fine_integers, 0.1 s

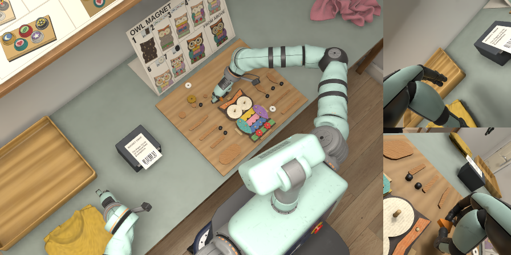R 487 -209 54, 2 0 -100, 8 100 0, 5, tips 15 26 90, 15 51 91, 6 36 57. L 401 334 190, -1 0 -100, -100 0 1, 81, tips 13 10 103, 18 -89 104, 3 -90 105. Base. Camera 76 344 1431, 27 -27 -93, -67 -74 2
48727,-20866,5396,1211,31188,8,503,1455,2597,9009,1505,5078,9114,564,3644,5706,40065,33399,19027,22177,-22139,-38,8060,1273,1033,10331,1780,-8903,10426,343,-8952,10525,0,0,0

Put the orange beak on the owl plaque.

44221,-23186,5259,1103,31383,46,287,1460,2743,8964,1498,4911,9033,558,3644,5782,40062,33424,19029,22185,-22138,-41,8060,1271,1031,10332,1782,-8902,10426,343,-8951,10525,0,10,-3
